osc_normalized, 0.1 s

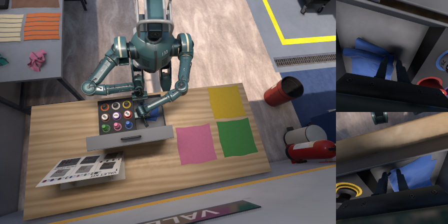R 322 -129 38, 24 3 -97, -1 100 3, 24. L 435 -127 40, -11 3 -99, 1 -100 -3, 24. Base. Camera 810 -123 1287, -30 14 -94, 16 98 10

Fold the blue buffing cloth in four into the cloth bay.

[-0.002, -0.004, 0.059, 0.000, 0.000, 0.000, 0.56, -0.004, -0.003, 0.057, 0.000, 0.000, 0.000, 0.56, 0.000, 0.000, 0.000]
